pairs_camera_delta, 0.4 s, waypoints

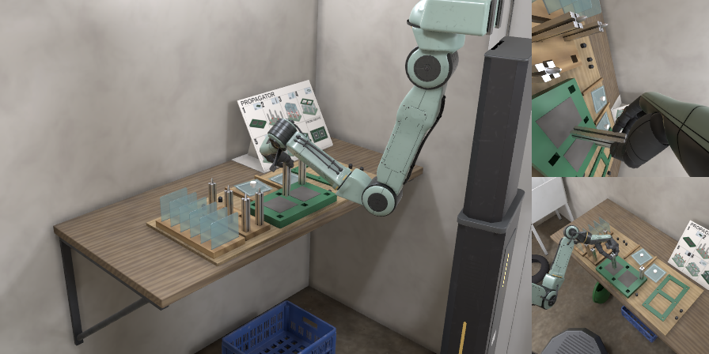R 66 -47 2187, 50 44 75, -71 -29 64, 15, tips 20 39 148, 31 72 150, 8 73 149, -14 52 67. Base. Camera 1913, 0 -91 -41

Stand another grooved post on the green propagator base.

position x=+134 y=-30 z=+63 rotation rx=+0.3 ry=+0.3 rz=-0.2 grip=-14 thumb thumb_x=+1 thumb_y=+14 thumb_z=-4 index index_x=-1 index_y=-8 index_z=-3 middle middle_x=+0 middle_y=-7 middle_z=-3 ring ring_x=+0 ring_y=+0 ring_z=+0
